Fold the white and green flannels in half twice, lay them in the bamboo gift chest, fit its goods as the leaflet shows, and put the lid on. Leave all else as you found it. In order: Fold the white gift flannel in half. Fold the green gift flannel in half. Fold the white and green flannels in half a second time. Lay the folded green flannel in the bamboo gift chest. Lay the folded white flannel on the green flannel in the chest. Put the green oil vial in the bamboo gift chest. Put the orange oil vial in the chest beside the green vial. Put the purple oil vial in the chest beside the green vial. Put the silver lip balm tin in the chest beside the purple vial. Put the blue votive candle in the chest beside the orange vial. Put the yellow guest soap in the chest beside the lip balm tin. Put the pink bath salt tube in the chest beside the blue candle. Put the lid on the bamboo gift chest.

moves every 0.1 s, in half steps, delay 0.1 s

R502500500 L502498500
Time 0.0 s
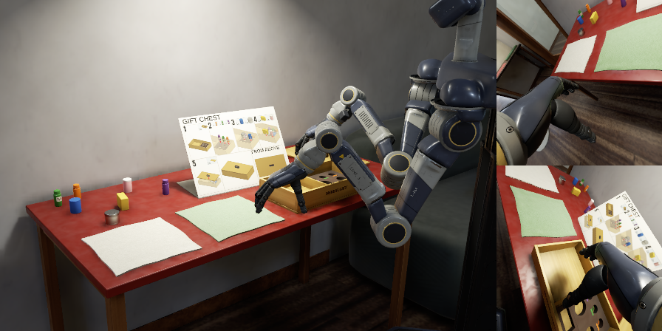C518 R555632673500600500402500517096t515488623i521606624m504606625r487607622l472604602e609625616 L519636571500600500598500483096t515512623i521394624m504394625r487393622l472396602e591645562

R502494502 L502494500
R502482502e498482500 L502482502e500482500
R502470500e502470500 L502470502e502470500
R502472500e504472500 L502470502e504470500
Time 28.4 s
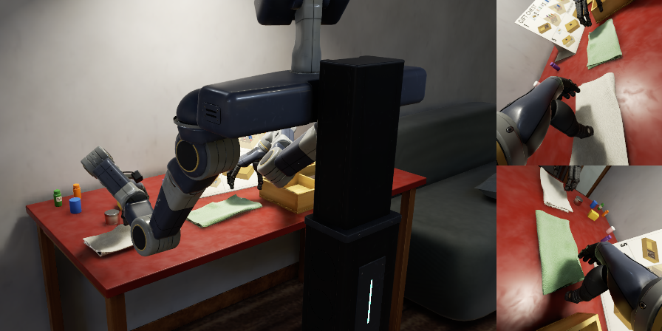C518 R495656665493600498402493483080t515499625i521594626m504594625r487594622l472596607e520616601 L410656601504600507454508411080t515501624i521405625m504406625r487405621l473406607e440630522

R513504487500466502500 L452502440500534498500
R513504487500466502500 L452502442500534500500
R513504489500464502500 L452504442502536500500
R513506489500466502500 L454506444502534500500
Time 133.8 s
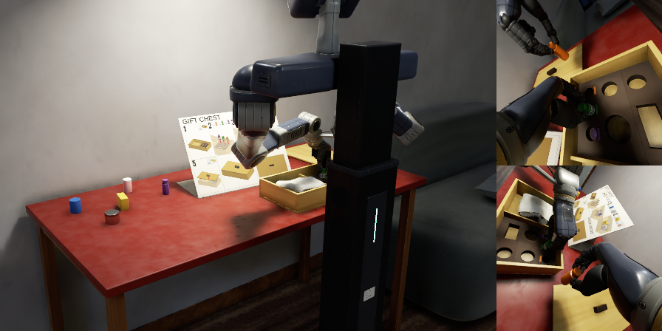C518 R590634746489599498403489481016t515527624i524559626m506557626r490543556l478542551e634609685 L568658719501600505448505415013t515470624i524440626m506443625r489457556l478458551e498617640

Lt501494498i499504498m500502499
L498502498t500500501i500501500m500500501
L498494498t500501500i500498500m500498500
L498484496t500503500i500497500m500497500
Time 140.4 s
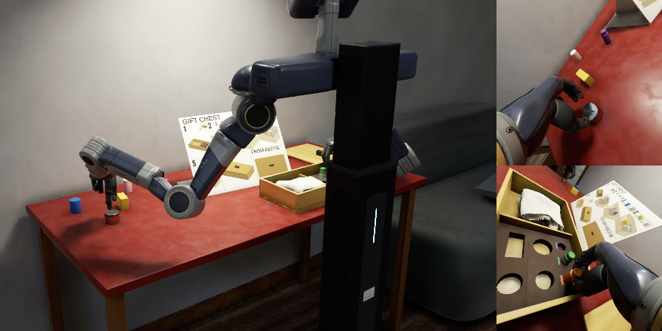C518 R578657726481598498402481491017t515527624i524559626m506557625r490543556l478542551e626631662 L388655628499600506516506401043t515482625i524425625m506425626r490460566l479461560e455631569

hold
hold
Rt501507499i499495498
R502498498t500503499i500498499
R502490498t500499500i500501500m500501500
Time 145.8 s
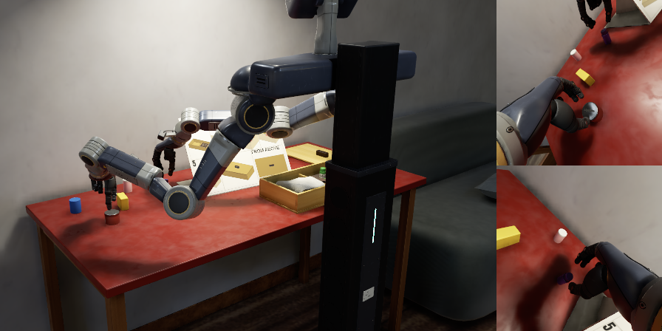C518 R422650690495600504425494565042t515518624i524575626m506575625r490541566l479539559e524603680 L388655628499600506516506401043t515482625i524425625m506425626r490460566l479461560e455631569

hold
R502510500 L504510500t500507500i500492500m500492500
R502522500 L504522500t500512500i500487500m500487500
R504530498 L502530500
R504530500500500500500 L502530500
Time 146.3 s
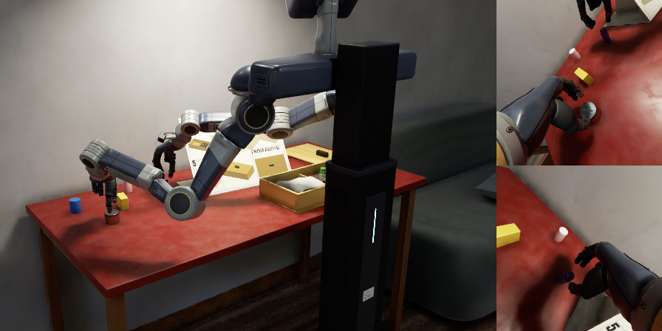C518 R422653690495600504425494565042t515518624i524575626m506575625r490541566l479539559e524605679 L388659628499600506516506401060t514490625i524415626m506415626r490460566l479461560e456633569

R502526500 L504524500
R502518500 L504518500
R504510500 L502510500
R504504500 L502506500
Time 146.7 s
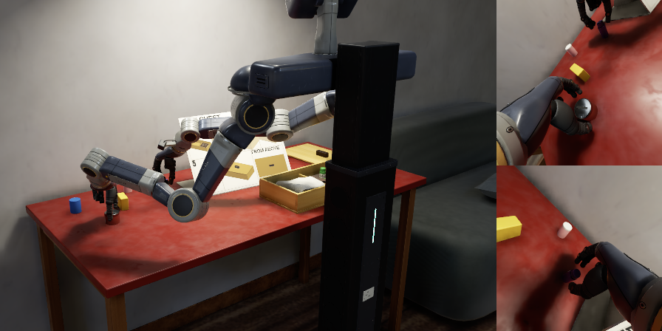C518 R422659690495600504425494565042t515518624i524575626m506575625r490541566l479539559e524606677 L388664628499600506516506401067t514494625i524412625m506412626r490460566l479461560e458634570

hold
R502500500
hold
hold
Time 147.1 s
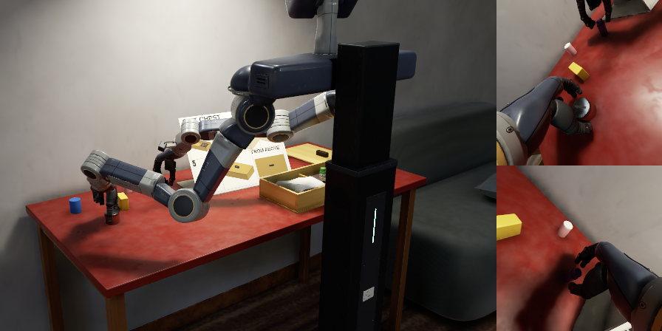C518 R422660690495600504425494565042t515518624i524575626m506575625r490541566l479539559e524606677 L388665628499600506516506401067t514494625i524412625m506412626r490460566l479461560e458634570

hold
hold
R504498500 L502496500
hold
L504496498
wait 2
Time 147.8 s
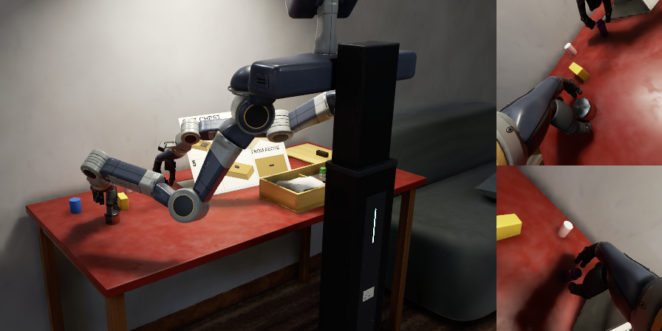C518 R422660690495600504425494565042t515518624i524575626m506575625r490541566l479539559e524606677 L388664628499600506516506401067t514494625i524412625m506412626r490460566l479461560e458634570

hold
Rt500508500i500491500m500492500 Lt501494500i500508500m500508500
R504500500t500512500i500487500m500488500 L502500502t501490500i500512500m500512500
Rt500511500i500487500m500488500 Lt500490500i500512500m500512500
Rt500510500i500493500m500489500 Lt500490500i500510500m500511500
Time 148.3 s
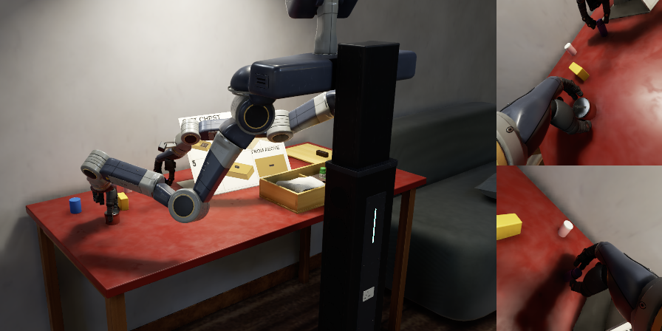C518 R422660690495600504425494565025t515526624i524566626m506566625r490541566l479539559e524606677 L388665628499600506516506401052t515488625i524421626m506421626r490460566l479461560e458634570

Rt500506500i500494500m500495500 Lt500491500m500506500
Rt500499500i499497500m501500500 Lt500500499i500502499m500502499
Rt500503498i499496498m500499498r500500499 Lt500496499i499503499m500502499r500500499l500500498
Rt500506497i499496498m500497498r500500497l500500498 Lt501492498i499505499m500504498r500500497l501500497
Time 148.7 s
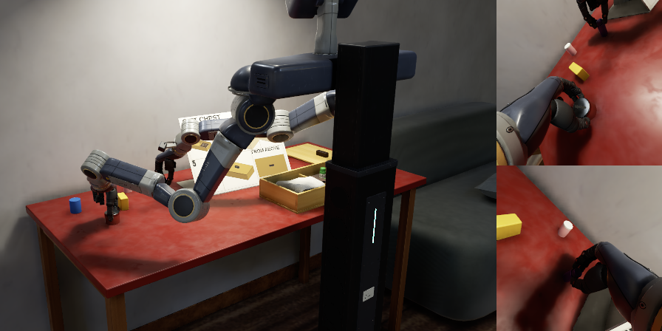C518 R422660690495600504425494565018t515528625i524561626m506561625r490541566l479539559e524606677 L388665628499600506516506401042t515484625i524427625m506427625r490460566l478461560e458634570

R502496500t501507498m500498499 L502496500t501490499
R504492500t501508498i499496499m500497499r500500497l501500497 L502490498t501488498i499507499m500506498r500500497l501499497
R504484498t501507499r500500497 L504482498m500506499r500500497
R504474500t501507499i499496499m500496499l501501498 L504472500l501500498
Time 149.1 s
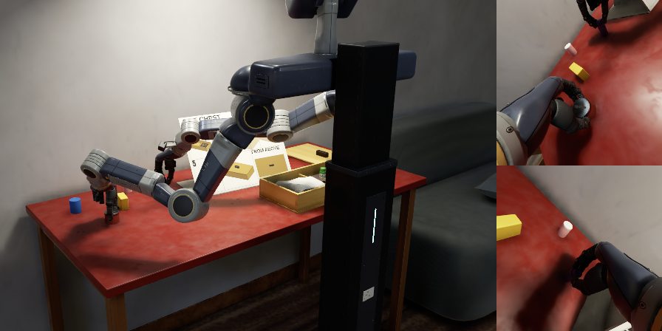C518 R422659690495600504425494565015t515531624i524560625m506561625r490540563l479539557e524606677 L388664628499600506516506401040t515482624i524427625m506428625r490460562l479460556e458634570

R502458500r500500497l500500498 L502458500r500500497l500500498
R502446500 L502446500l500500498
R502438500r500500497l500500498e493474513 L502440500
R504438500e493472513 L502438500r500499498l500499498
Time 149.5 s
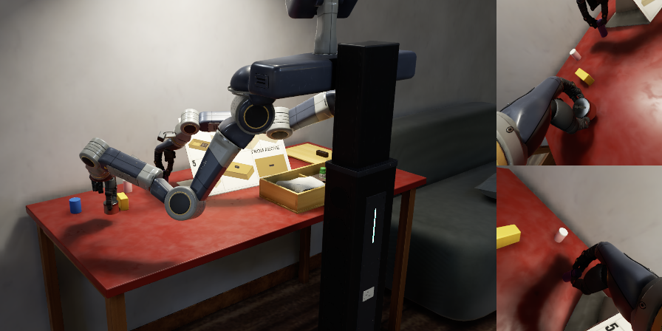C518 R422648690495600504425494565015t515531624i524560625m507561625r490540559l479539554e524602680 L388652628499600506516506401039t515482624i524428625m506428625r490460559l479460553e454631569

R504446500 L504446500
R504458500m499495498r500501498l500501498 L504458500
R504478500 L502476500r500499499l500499499
Rt501508498
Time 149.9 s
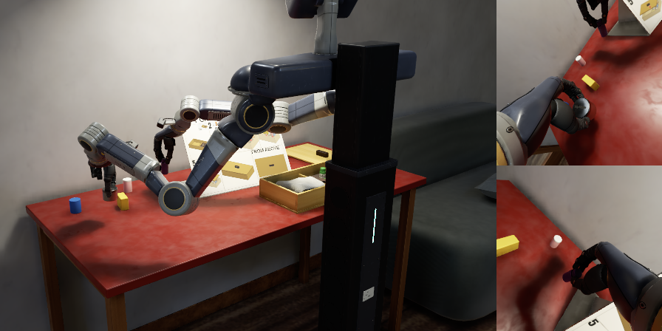C518 R422639690495600504425494565015t515531624i524560625m506561625r490541557l479540552e523599681 L388644628499600506516506401039t515482624i524428625m506428625r490459557l478459552e452629569

R502498500i500496499r499501499l500501499
L504498500t500489498r499499499
R508496495r499502499
R524496474500494500500
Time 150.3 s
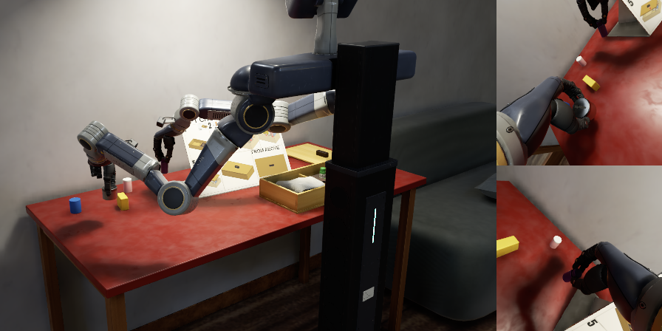C518 R422639689495600504425494565014t515531624i524559625m506560625r490542556l478541551e523599681 L388644628499600506516506401039t515482624i524428625m506428625r490458556l478458551e451628569

R544494452500488500500
R558492434500484500500
R570492431500480498500t500510497i499495499m500495498e538536522
R585494444500478498500t500511497e551538531
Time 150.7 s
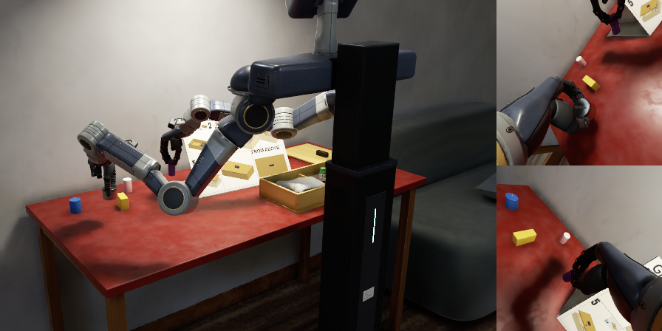C518 R434637676495600504417494556014t515531624i524559625m506560625r490543556l478541551e531607686 L388644628499600506516506401039t515483624i524428625m506428625r490458556l478458551e451628569

R595496465500478498500m500494498e564542534
R602496494500478498500t501511497i499494498e576542537
R602498518500478498500m500493497e586540536
R601500528500478498500e593538531
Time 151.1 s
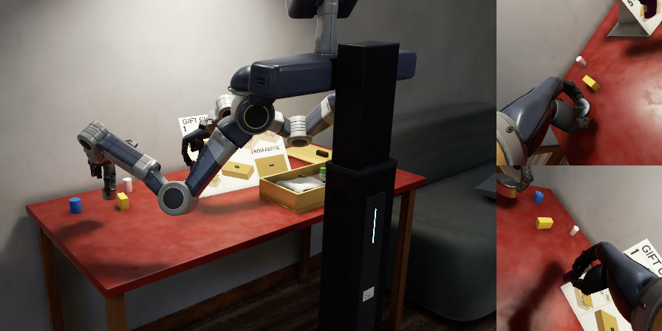C518 R452637673494600503410493543014t515531624i524559626m506560625r490543556l478541551e543615692 L388644628499600506516506401039t515483624i524428625m506428625r490458556l478458551e451628569

R602500534500480498500e597534525
R602500534500480498500e598532515 L502498500
R600500535500480498500e599528506
R600498537500480498500e600524498
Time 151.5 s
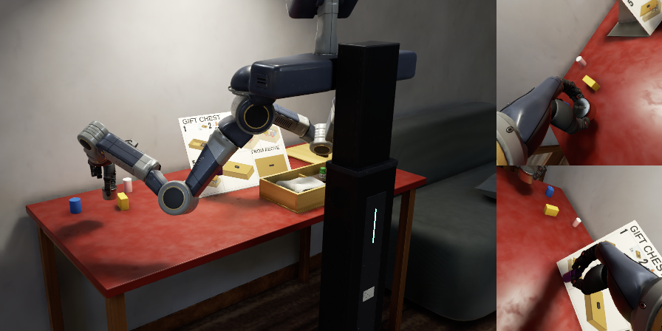C518 R477637681494600503404493527014t515531624i525558625m506560625r490543556l478541551e570625697 L388644628499600506516506401039t515483624i524428625m506428625r490458556l478458551e451628569

R600500537500480498500e599524488
R600500537500480498500e597522481
R600500537500480498500e594516473
R602500536500480498500e589512465
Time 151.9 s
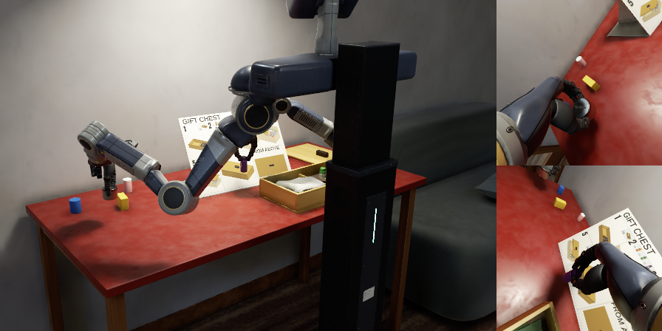C518 R496637688494600502401494514014t515531624i525558625m506560625r490543556l478541551e587629695 L388644628499600506516506401039t515483624i524428625m506428625r490458556l478458551e451628569

R602500536500480498500e583510462
R600500537500480498500e575506461
R600500537500480498500
R600500537500480498500
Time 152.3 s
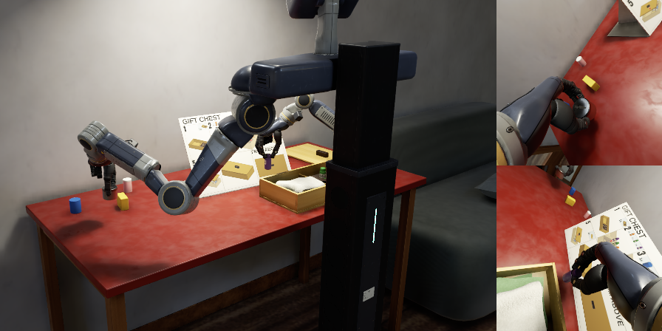C518 R520637697494600502400494497014t515531624i525558625m506560625r490543556l478541551e609632683 L388644628499600506516506401039t515483624i524428625m506428625r490458556l478458551e451628569

R600500537500480498500
R600500537500480498500
R600500537500480498500
R600502537500480498500e542482482
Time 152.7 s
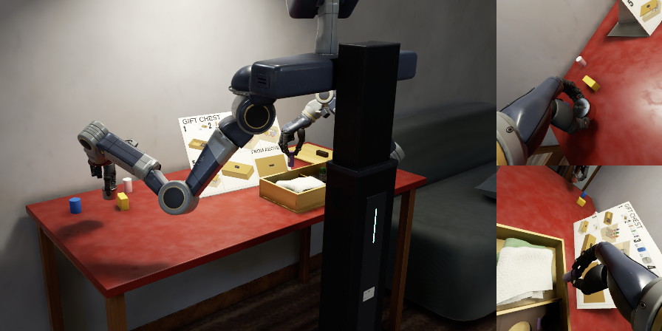C518 R539637704494600501401495484014t515531624i525558625m506560625r490543556l478541551e617632676 L388644628499600506516506401039t515483624i524428625m506428625r490458556l478458551e451628569

R596508535498482498500e539480484
R575528527498486498500t502511497e524494478
R550548517500490498500
R525554508
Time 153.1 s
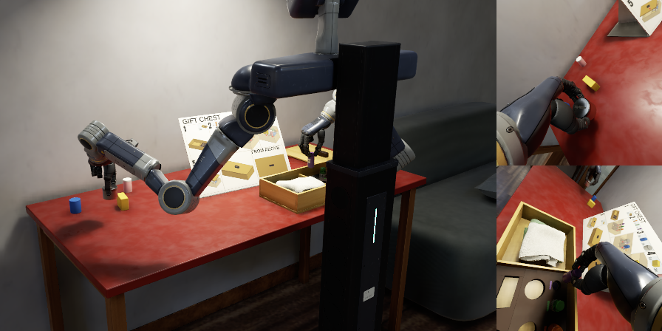C518 R558643711495600500404495472014t515531624i525558625m506560625r490543556l478541551e624630669 L389644628499600506516506401039t515483624i524428625m506428625r490458556l478458551e451628569

R508548503
R502528500
Rt502509498i498496499m500494497
Rt502508498
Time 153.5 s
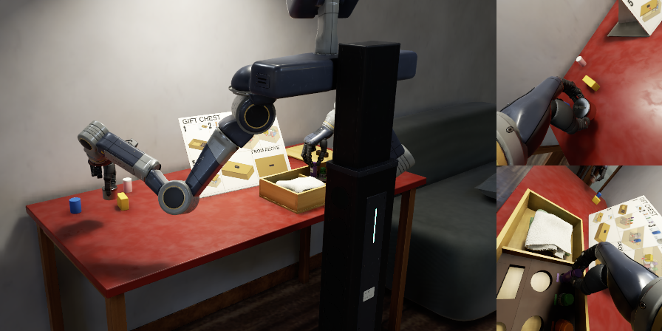C518 R559650711496600500404496471014t516531624i524559626m506560625r490543556l478541551e623633665 L388644628499600506516506401039t515483624i524428625m506428625r490458556l478458551e451628569

Ri499497499m500495498
Rt501508498
Rt500508498
hold
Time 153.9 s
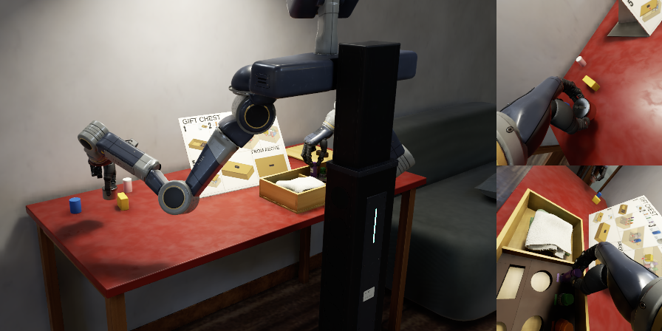C518 R559650711496600500404496471014t516531624i524559626m506560625r490543556l478541551e623632665 L388644628499600506516506401039t515483624i524428625m506428625r490458556l478458551e451628569

hold
hold
R500504498
R500510498
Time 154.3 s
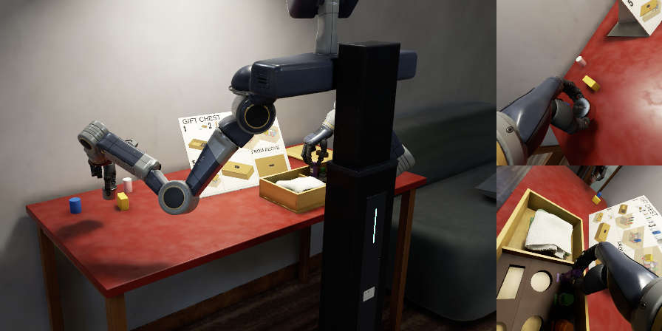C518 R559650711496600500404496471014t516531624i524559626m506560625r490543556l478541551e623632665 L388644628499600506516506401039t515483624i524428625m506428625r490458556l478458551e451628569

R500514498
R500514498
R502512500
R502510500
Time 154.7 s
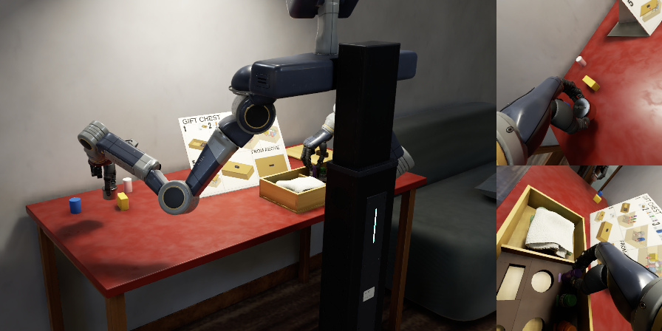C518 R559653711496600500404496471014t516531624i524559626m506560625r490543556l478541551e622634663 L388644628499600506516506401039t515483624i524428625m506428625r490458556l478458551e451628569

R502506498
hold
hold
R500506500
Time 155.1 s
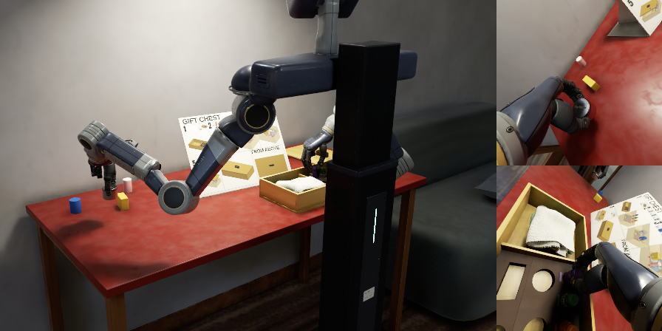C518 R559654711496600500404496471014t516531624i524559626m506560625r490543556l478541551e622634663 L388644628499600506516506401039t515483624i524428625m506428625r490458556l478458551e451628569

R500514500
R502516498
R502512498
R502510500t499508498
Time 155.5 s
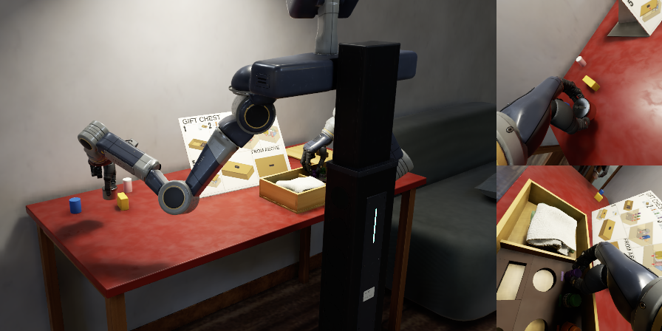C518 R558657711496600500404496471014t516531624i524559626m506560625r490543556l478541551e621635661 L388644628499600506516506401039t515483624i524428625m506428625r490458556l478458551e451628569

R502506500
hold
Rt500510498i499496499m500494498
Rt500511497m500493497
Ri499495499
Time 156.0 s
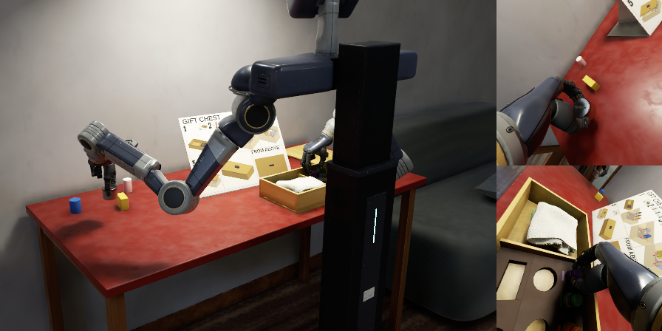C518 R559657711496600500404496471014t515531624i524559626m506560625r490543556l478541551e620635661 L388644628499600506516506401039t515483624i524428625m506428625r490458556l478458551e451628569

Rt500508498i499496499m500495498 L506498501500502500500
Rt500503499i500499499m500498499 L531498511500506500500e510508495
R502500498t500499500i500501500m500501500 L560496522500510500500
R502494498t500498500i500503500m500503500 L581496530500512500500
R502484500t500497500i500504500m500504500 L592496537500514500500
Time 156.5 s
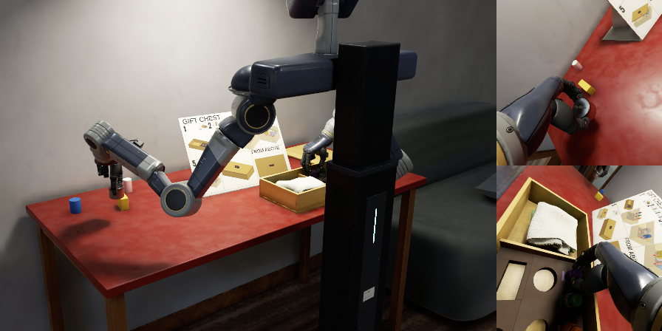C518 R559657711496600500404496471016t515529624i524560626m506561625r490543556l478541551e621635661 L397643631499600506510506401039t515483624i524428625m506428625r490458556l478458551e456632569

R502466500t500496500i500504500m500504500e514486517 L596496539502514500500
R502454500t500489500i500513500m500512500r500498504l500500503e516482525 L596496537502514500500
R509450509500504502500t500482500i499519500m500519500r500499503l500499503e517480527 L596498537500516498500
R516452523500512502500i499519500m500518500r500498507l501498506 L596498537500516498500
